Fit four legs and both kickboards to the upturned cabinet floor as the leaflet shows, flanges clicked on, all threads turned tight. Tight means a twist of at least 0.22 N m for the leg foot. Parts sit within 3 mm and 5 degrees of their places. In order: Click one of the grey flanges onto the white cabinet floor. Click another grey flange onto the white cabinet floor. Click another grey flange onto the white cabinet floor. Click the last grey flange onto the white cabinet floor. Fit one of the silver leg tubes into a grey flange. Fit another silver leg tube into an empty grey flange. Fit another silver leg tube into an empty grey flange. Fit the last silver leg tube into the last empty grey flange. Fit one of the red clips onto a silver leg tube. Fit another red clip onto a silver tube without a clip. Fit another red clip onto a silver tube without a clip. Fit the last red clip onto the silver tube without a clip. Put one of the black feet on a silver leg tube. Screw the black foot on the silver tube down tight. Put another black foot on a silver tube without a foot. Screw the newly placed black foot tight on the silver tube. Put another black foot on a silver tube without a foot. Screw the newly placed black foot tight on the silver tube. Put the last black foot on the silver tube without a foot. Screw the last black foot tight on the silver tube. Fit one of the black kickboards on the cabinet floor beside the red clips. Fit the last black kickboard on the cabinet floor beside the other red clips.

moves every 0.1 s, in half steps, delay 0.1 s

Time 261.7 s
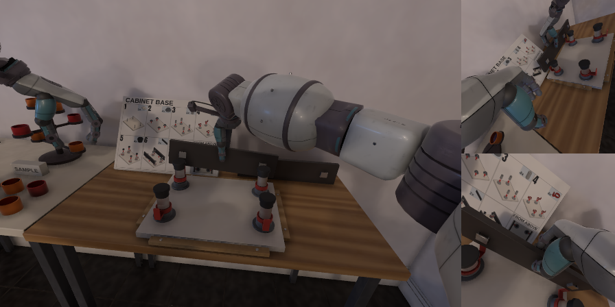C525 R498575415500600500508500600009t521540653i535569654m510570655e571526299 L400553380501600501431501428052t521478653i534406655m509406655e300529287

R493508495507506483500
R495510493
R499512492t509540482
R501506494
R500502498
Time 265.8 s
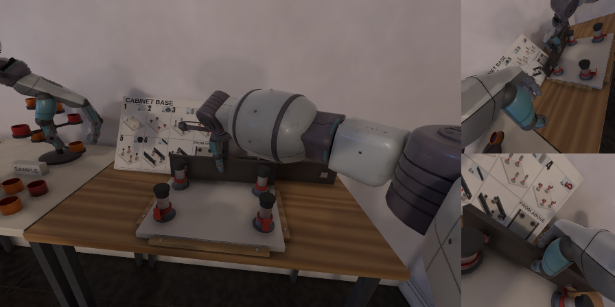C525 R498585413512599502510496599009t522539653i535569654m510569654e569527301 L400553380501600501431501428052t521478653i534406655m509406655e300529287

hold
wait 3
R500500500
R500500498500500500500t507531489i496486494m498483491
Rt502511497i498495498m499494497
Rt500499500i500501500m499500500
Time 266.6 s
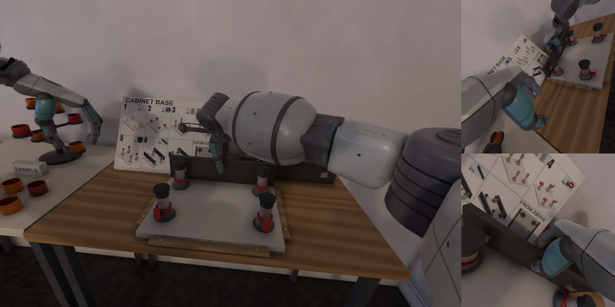C525 R498586413512599503510496599010t522539653i535569654m510569654e569528301 L400553379501600501431501428052t521478653i534406655m509406655e300529287

R500500500m499501500
hold
Rt501500500i500501500m500500499
Rt501498500i500503500m500502500
Rt500495500i500509500m500509500
Rt500494500i499510500m500511500
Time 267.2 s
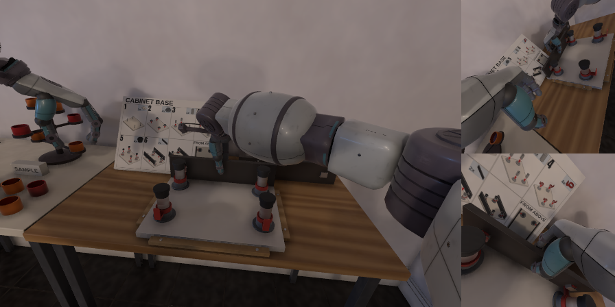C525 R498586413512599503510496599015t522536653i535572654m509572654e569528301 L400553379501600501431501428052t521478653i534406655m509406655e300529287

Rt500498500i499507500m500507500
Rt500502500
hold
hold
hold
R500474500e498476500
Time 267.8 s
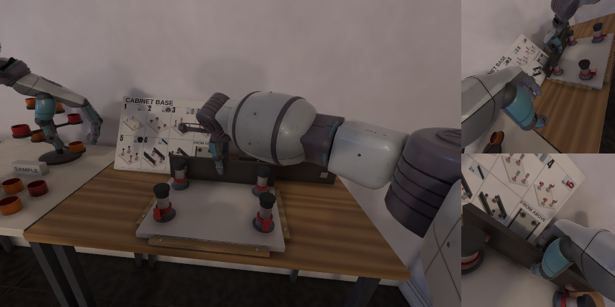C525 R498586413512599503510496599027t522534653i534581654m509582654e569528301 L400553379501600501431501428052t521478653i534406655m509406655e300529287

R500444500
R500406498
R506398499t500499500i500502500m500501500
R540416508498498502500t500495500i500505500m500505500e516462485
R580456518499498504500t500493500i500506500m500506500e535484476
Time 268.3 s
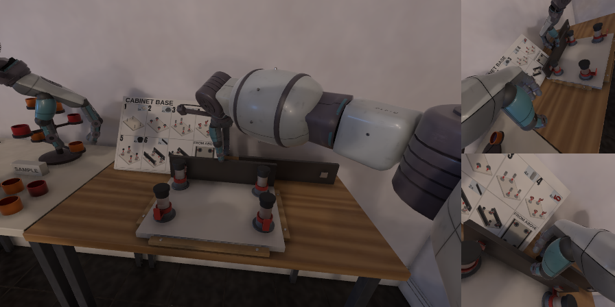C525 R498571413512599503510496599027t522534653i534582654m509582655e569520300 L400553379501600501431501428052t521478653i534406655m509406655e300529287

R616492526499500506500e548504470
R626512528499500506500e550518468
R628518528499498506500e546524470
R626520526499498506500e542526471
R626526526499498506500e536530474
